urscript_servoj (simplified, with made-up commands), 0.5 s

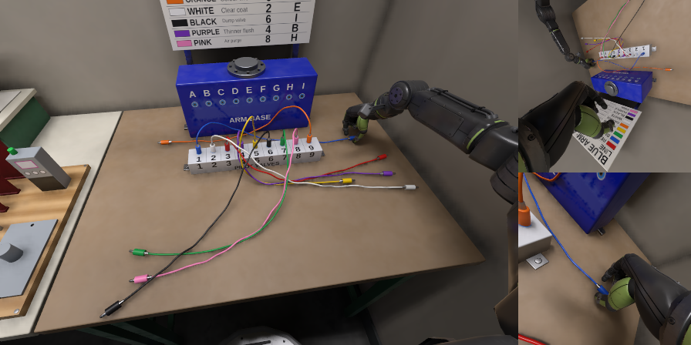R joints 77 50 -82 57 90 -47 -12, 644 -389 15, -1 -1 -100, 96 28 -1, 14, tips 15 26 124, 15 67 126, 7 44 69, -10 41 61, -22 40 56. L joints 119 12 -52 27 82 -102 -119, 632 164 481, 80 1 -59, 38 75 53, 14, tips 15 -26 124, 15 -67 125, 7 -44 74, -10 -40 66, -21 -40 59. Torso joints 390. Base. Head -8 49. Camera 101 -12 506, 65 -9 -75, -14 -99 0
right: servoj([1.3402, 0.8646, -1.4391, 1.0024, 1.5774, -0.8216, -0.2013])
right: rq_move(217)
right: set_thumb([0.015, 0.026, 0.124])
right: set_index([0.015, 0.067, 0.126])
right: set_middle([0.007, 0.044, 0.069])
right: set_ring([-0.010, 0.041, 0.061])
right: set_little([-0.022, 0.040, 0.056])
left: servoj([2.0825, 0.2030, -0.9055, 0.4793, 1.4295, -1.7760, -2.0838])
left: rq_move(217)
left: set_thumb([0.015, -0.026, 0.124])
left: set_index([0.015, -0.067, 0.125])
left: set_middle([0.007, -0.044, 0.074])
left: set_ring([-0.010, -0.040, 0.066])
left: set_little([-0.021, -0.040, 0.059])
set_torso([0.390])
set_base([0.000, 0.000, 0.0000])
set_head([-0.1402, 0.8474])

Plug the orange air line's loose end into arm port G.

right: servoj([1.3725, 0.8743, -1.4308, 1.0268, 1.5678, -0.8604, -0.1946])
right: rq_move(214)
right: set_thumb([0.015, 0.025, 0.124])
right: set_index([0.015, 0.067, 0.125])
right: set_middle([0.007, 0.044, 0.072])
right: set_ring([-0.010, 0.041, 0.065])
right: set_little([-0.022, 0.040, 0.058])
left: servoj([1.9996, 0.2986, -0.8825, 0.7404, 1.4365, -1.7664, -1.8697])
left: set_middle([0.006, -0.044, 0.073])
left: set_ring([-0.010, -0.040, 0.065])
left: set_little([-0.022, -0.040, 0.059])
set_base([0.000, 0.000, 0.0002])
